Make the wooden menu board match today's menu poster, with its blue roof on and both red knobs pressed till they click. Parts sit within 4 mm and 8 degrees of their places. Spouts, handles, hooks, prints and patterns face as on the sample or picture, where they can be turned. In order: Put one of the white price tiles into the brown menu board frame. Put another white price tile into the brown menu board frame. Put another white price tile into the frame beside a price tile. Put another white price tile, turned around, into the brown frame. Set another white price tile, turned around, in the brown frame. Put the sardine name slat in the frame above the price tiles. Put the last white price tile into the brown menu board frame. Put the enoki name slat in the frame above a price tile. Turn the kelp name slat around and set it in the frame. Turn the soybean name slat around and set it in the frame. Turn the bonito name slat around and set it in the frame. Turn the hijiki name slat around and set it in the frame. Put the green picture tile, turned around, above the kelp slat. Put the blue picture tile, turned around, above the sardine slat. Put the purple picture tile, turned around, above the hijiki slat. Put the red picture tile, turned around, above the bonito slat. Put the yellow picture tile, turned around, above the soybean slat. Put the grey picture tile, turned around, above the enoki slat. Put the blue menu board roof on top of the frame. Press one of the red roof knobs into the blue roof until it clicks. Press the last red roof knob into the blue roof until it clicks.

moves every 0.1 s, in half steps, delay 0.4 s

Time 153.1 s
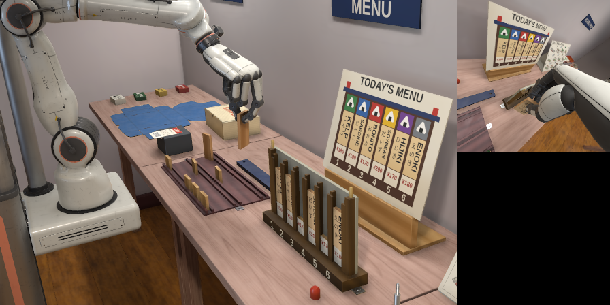C521 R506605596499600499587500451005t521553676i533579678m509579678r486560580l469560573e372530598

R541498443500464496500
R542500441500464496500
R544500442499464497500
R543502444501464498500
R542502446501464498500
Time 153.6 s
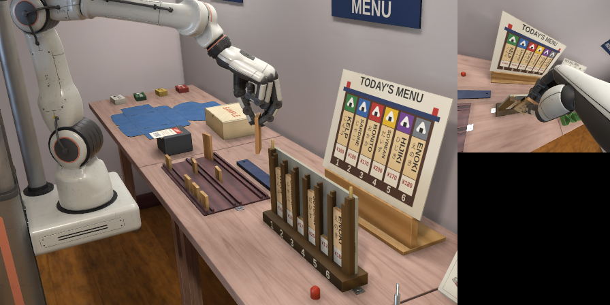C521 R515603581501600499599499485005t521553676i533579678m509579678r486560580l469560573e380529602

R544504446502464497500
R548506451499466497500
R544510463499474497500
R536510477501482498500
R519504490
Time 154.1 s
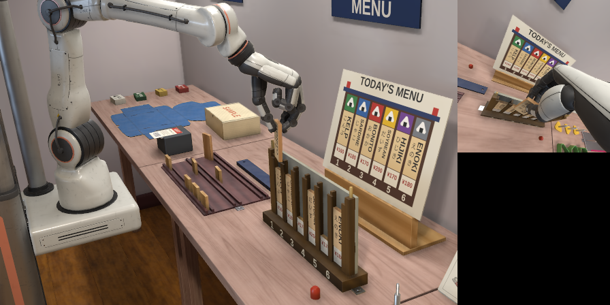C521 R527604566501600500598499520005t521553676i533579678m509579678r486560580l469560573e400529595

R505500498
R496498503498500499500
hold
hold
hold
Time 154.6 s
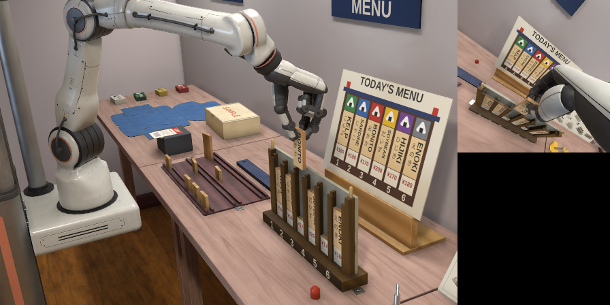C521 R537606557502600501591498541005t521553676i533579678m509579678r486560580l469560573e416534586

hold
R499498502
R498498503
R498498503
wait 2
R501500503501500498500
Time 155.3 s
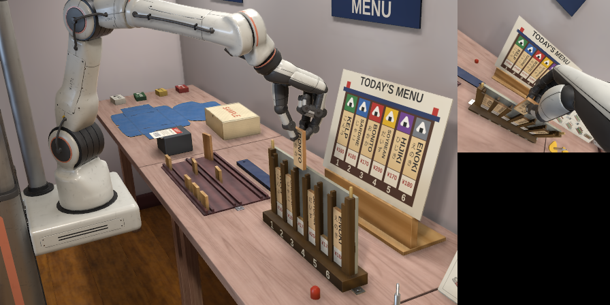C521 R537606557503600500591498541005t521553676i533579678m509579678r486560580l469560573e416534586

R502504505
R502508505
R501508503498500499500
R500514500
R497520501
R497522501
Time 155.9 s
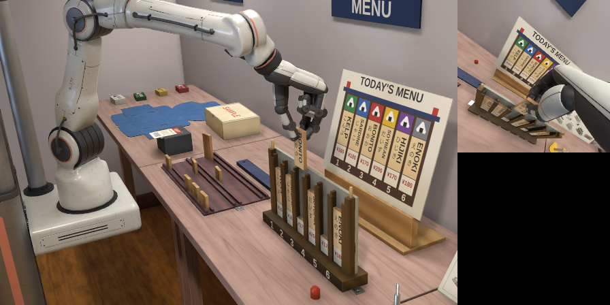C521 R538607558503600500591497541005t521553676i533579678m509579678r486560580l469560573e416534586

R498516499
R497508501
hold
hold
hold
